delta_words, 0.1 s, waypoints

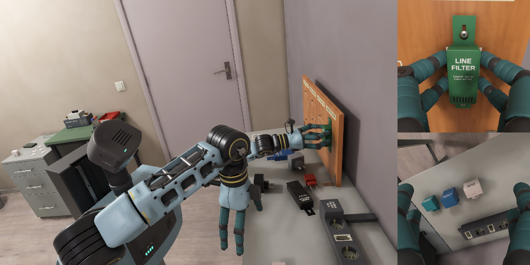R 5 463 428, 0 100 0, 51 0 86, 112, tips 19 -66 131, 19 66 131, -19 66 131, -19 -66 131. L 369 498 818, 99 -6 -12, -12 -1 -99, 30, tips 19 23 130, 19 -23 131, -19 -23 131, -19 23 131. Base. Camera 688, -9 43 90, 98 21 0

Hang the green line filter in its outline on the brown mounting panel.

R right 0 tipaway 0 L right 2 down 2 cw 1 close 14t500471487i500544472m500544472r500457474 B500500500
